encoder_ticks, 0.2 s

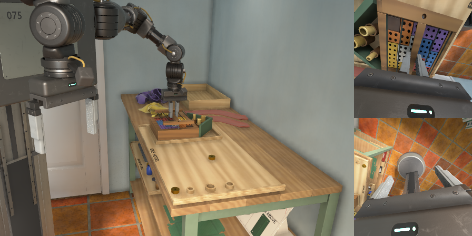R joints 113 19 -98 135 -74 16 -152, 366 -122 347, 0 0 -100, 0 -100 0, 110. L joints 86 120 -122 98 -54 -3 25, 64 695 113, 0 0 -100, -65 -76 0, 15. Torso joints 836. Base. Camera 858 -491 593, -52 79 -33, 83 56 3
3339,2259,937,3589,1207,2224,314,110,3025,3418,655,3164,1434,2019,2337,15,836,0,0,2048

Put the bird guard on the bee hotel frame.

3339,2260,937,3589,1207,2224,313,110,3030,3415,642,3159,1442,2018,2333,0,836,0,0,2048
